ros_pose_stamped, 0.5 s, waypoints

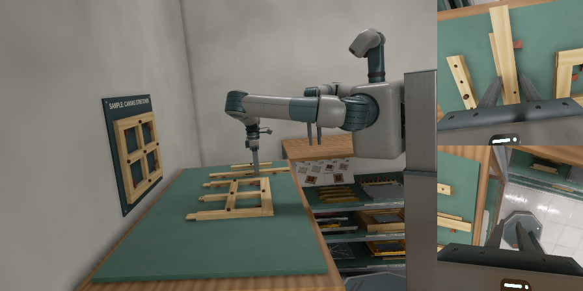R 411 -149 974, 1 0 -100, -76 -65 -1, 33. L 619 108 879, -1 1 -100, -57 82 1, 52. Base. Camera -345 1412 1314, 67 -72 -17, -74 -66 -12
right_pose: {position: {x: 0.4114, y: -0.1491, z: 0.9735}, orientation: {x: -0.907, y: 0.421, z: -0.003, w: 0.002}}
right_gripper: {position: 0.0330}
left_pose: {position: {x: 0.6191, y: 0.1081, z: 0.8785}, orientation: {x: 0.301, y: -0.954, z: -0.004, w: 0.002}}
left_gripper: {position: 0.0520}
base: {forward: 0.0000, left: 0.0000, turn_left: 0.000}

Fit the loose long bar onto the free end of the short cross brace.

right_pose: {position: {x: 0.4108, y: -0.1491, z: 0.9738}, orientation: {x: -0.905, y: 0.425, z: -0.003, w: 0.002}}
left_pose: {position: {x: 0.6195, y: 0.1081, z: 0.8768}, orientation: {x: 0.301, y: -0.954, z: -0.003, w: 0.001}}
left_gripper: {position: 0.0120}
base: {forward: 0.0001, left: 0.0000, turn_left: 0.000}
